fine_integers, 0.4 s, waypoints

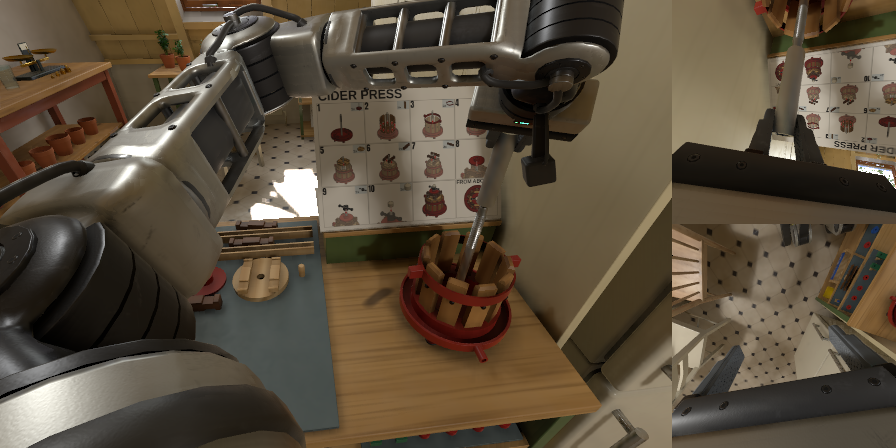R 369 -283 429, 0 0 -100, 0 100 0, 110. L 540 254 367, 64 36 -68, -48 88 1, 25. Base. Head 52 37. Camera 94 68 539, 50 63 -60, 78 -62 0
36903,-28283,42860,-2,31415,4,11000,54011,25413,36729,-5714,22616,2626,2497,0,0,0,9005,6400

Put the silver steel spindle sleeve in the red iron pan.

36884,-28293,42864,-1,31413,5,11000,54010,25444,35871,-5609,22566,2590,0,-15,-6,-3,8999,6400
